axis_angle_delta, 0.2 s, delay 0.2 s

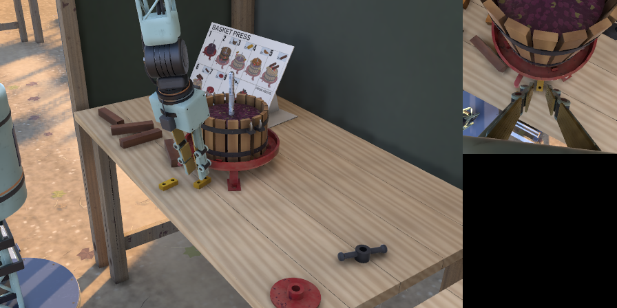R 519 -413 826, 24 9 -97, 35 -94 0, 35. Camera -70 -1513 1531, 47 74 -47, 84 -54 0

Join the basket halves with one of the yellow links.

position: 0.6 0.1 -1.9
